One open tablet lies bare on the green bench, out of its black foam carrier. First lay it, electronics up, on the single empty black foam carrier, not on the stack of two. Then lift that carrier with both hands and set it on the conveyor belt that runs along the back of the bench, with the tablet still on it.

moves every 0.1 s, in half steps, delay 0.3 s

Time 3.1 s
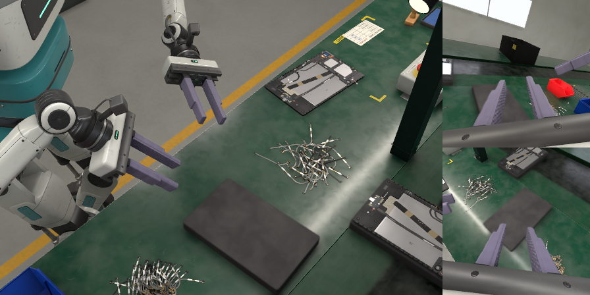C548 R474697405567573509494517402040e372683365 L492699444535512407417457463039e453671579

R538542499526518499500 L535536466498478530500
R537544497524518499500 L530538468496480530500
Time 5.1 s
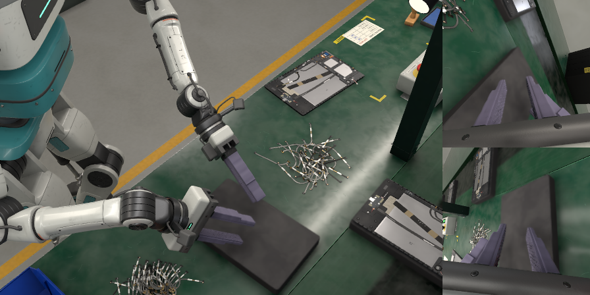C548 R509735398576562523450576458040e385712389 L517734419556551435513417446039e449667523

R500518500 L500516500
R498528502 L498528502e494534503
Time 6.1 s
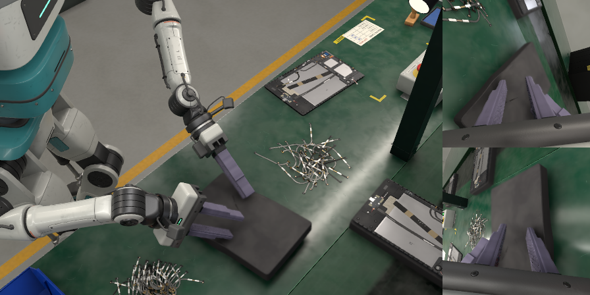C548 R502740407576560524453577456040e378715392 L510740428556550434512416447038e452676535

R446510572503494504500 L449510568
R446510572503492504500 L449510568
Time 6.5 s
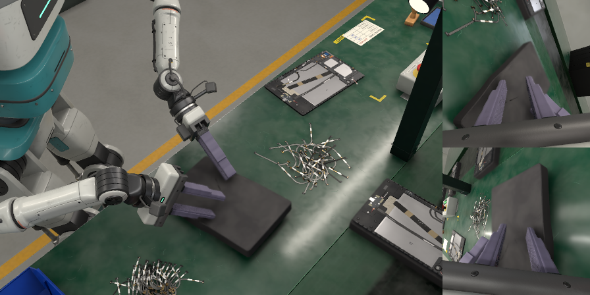C548 R492740421576560526454577455040e370718395 L500740441557550434512416447038e454678553

R444508572501494504500 L447510570
R446508572501492504500 L447510570e488498561
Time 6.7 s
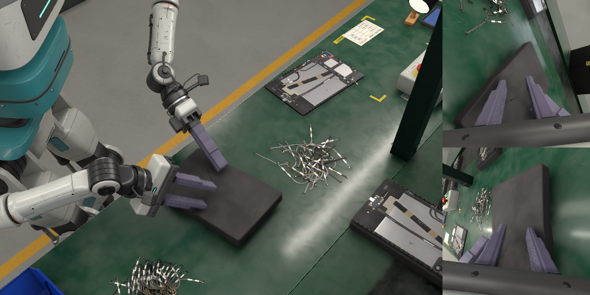C548 R487741427575560527455577454040e366719397 L495740448557550434512416447038e454679560

R446508572 L449510568e486496559
R447506570503494504500 L449508566
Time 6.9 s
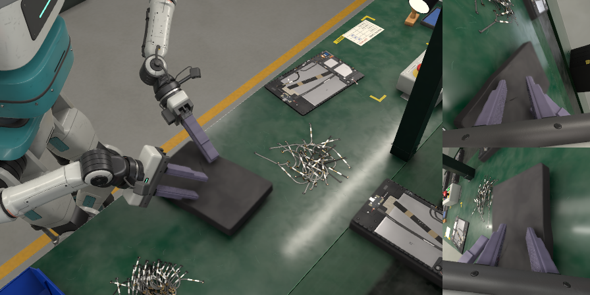C548 R482741434575560528456577453040e362721400 L490740455557550434511416447038e453680568

R449502564503494504500 L452502562
R464486548e489502511 L464484548
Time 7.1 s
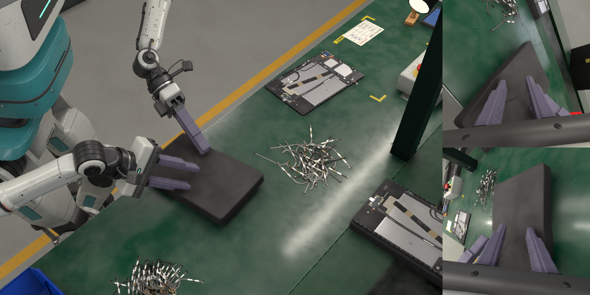C548 R477741441574560530457577452040e358722403 L485740462557550434511416447038e451680575

R478468529501496504500e508500499 L478464529
R493460511 L493456511
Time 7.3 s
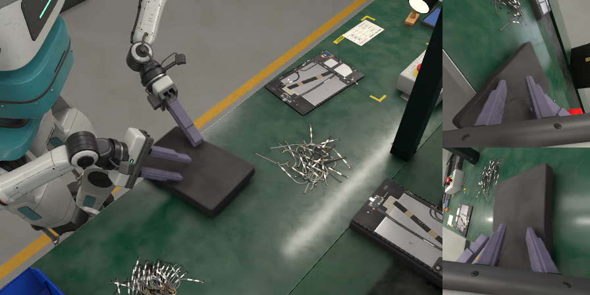C548 R472740448574560531458577452040e354723406 L480740468557550434512416447038e449680581

R498466504 L498464502
R500480502 L500480500
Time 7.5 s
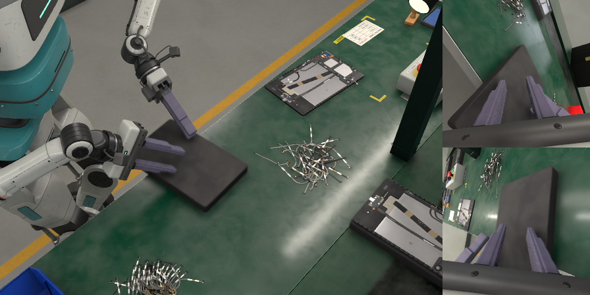C548 R469739452573561532457576452040e352723408 L477738472556550434512416446040e448679586

hold
hold
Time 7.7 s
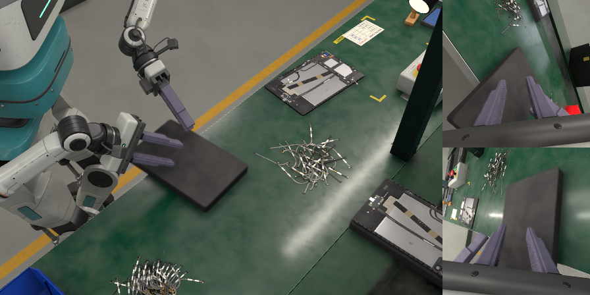C548 R468734453572561533457576451040e354723408 L476733473556551435512417446039e448675588

hold
R498500502504502497500 L504502513498494500505
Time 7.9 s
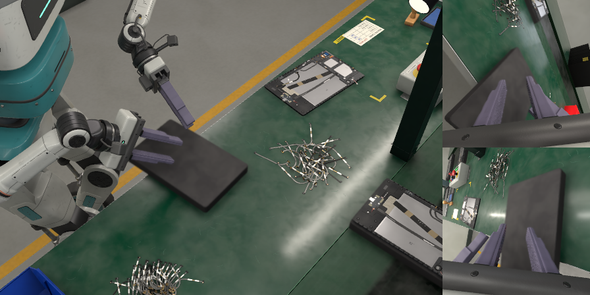C548 R468732453572561533457576451040e356724408 L476731474556551435513417446039e449674588

R493498505507504493504 L512506530498488502512
R487496508512504485500 L523510555496480501500
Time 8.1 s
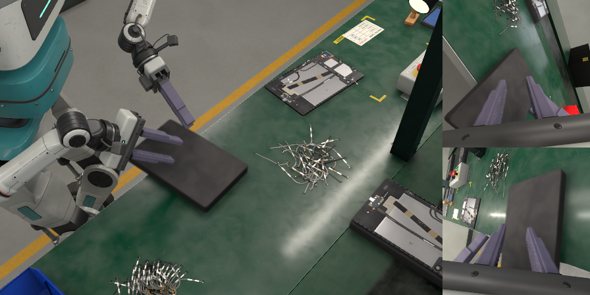C548 R468732453572561533457576451040e356724408 L476731474556551435513417446039e449673588

R482494512517506480500 L533512575494474501525e472510543
R478492513519508478500 L538518583494470503500
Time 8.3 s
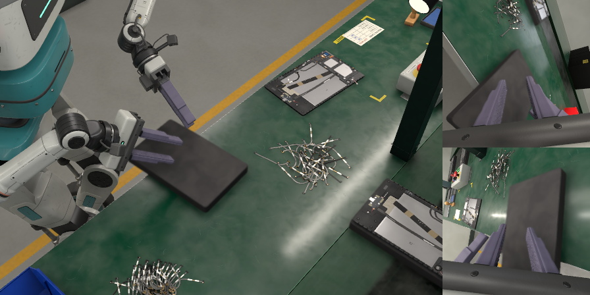C548 R468732453572560533458577453040e354724408 L476731475557551436513417446039e448674589

R476490513519508478504e415476535 L543522586494466503514
R468488510521508477500e413466537 L548526585494466503500
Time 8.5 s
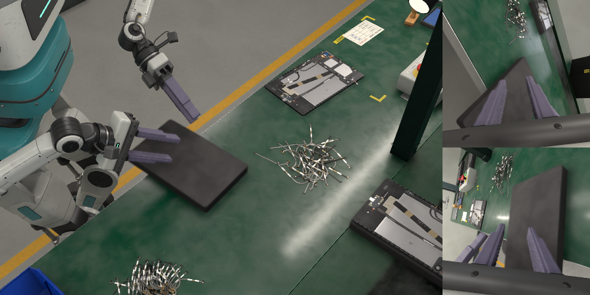C548 R466732455577553535462582458044e349723410 L480733482563550440519416449047e446676592

R459484507521508477504e412456527 L552532583494466503512
R452480500519510476500e419444506 L557536578494466503500
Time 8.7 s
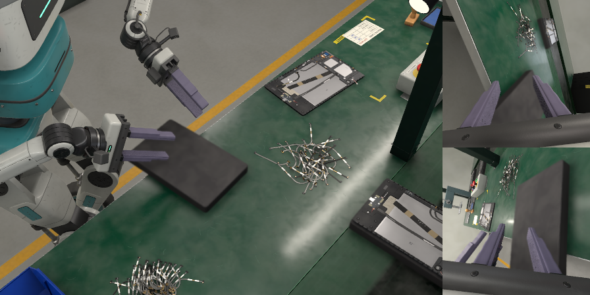C548 R463731456582544536468588465049e340721413 L484734491568550447526415454072e443676597

R448480495521510477504e434432467 L559540574494466503508
R442486484521510477500e458422420 L562544568494466503500
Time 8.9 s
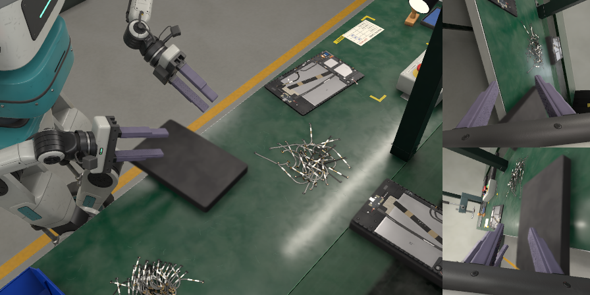C548 R459729457587534537475593473053e330717417 L490737501574549454533414460082e439678601

R439494474521510478504e486422391 L563548562494466503508
R440506464518508482500e508430392 L566548555494468503500
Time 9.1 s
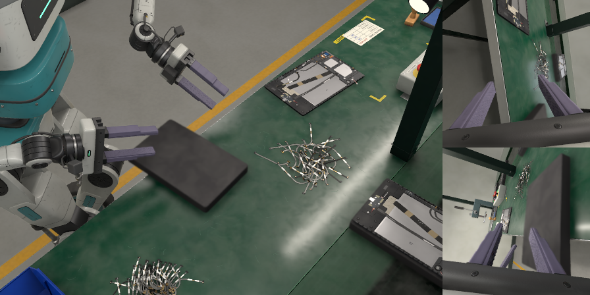C548 R455728457590526536481596479052e321711418 L494741507578549461537414465084e437680603

R445520457514504486504e524444410 L566544551494470501504
R458538466511498489500e544468421 L564536538494472501500
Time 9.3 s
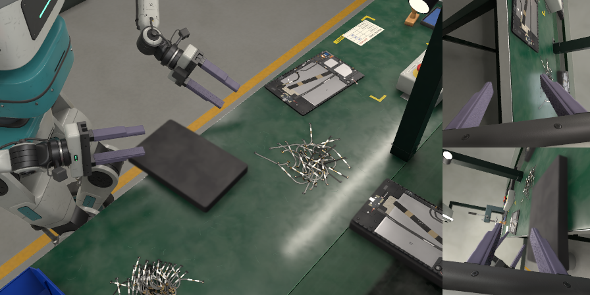C548 R447726455593513534490599489061e316703410 L503747516582550472544414475100e436682603

R474554481507492493500e559496437 L563526526496472503500
R494566497504484497500e564520458 L563516514496474503500
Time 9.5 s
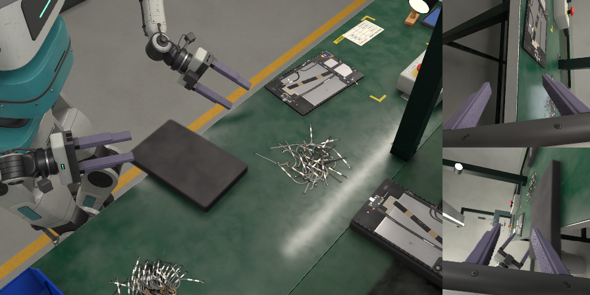C548 R442727452594507532494600494060e316695398 L509751521584550479546413481100e436685601

R506570513502478498500e562532476 L558508507496478501500
R510556517500482500500e550528488 L542504503498484502500
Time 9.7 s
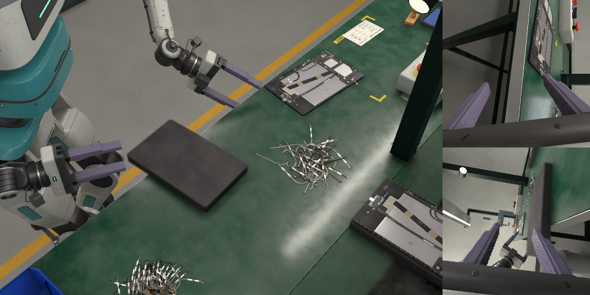C548 R437731448594502533498600498064e320690389 L516755525586550486548413488104e437687598

R506536513500488500500e533518494 L526504503498490502500
R503518506 L512502502
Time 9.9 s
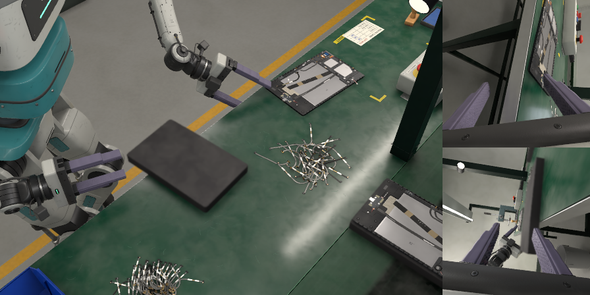C548 R436740448592500540500600500064e327692384 L524757527586551496551414496104e439689593

L502502500500498500500
R500502500498498502500
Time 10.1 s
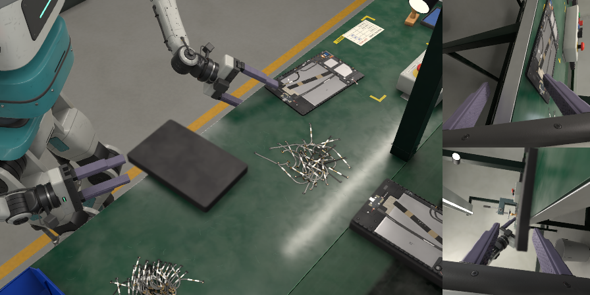C548 R437746450589499545501600500064e333696383 L528757527586551500551414499104e441689589

hold
R500500500500500500500 L500500500
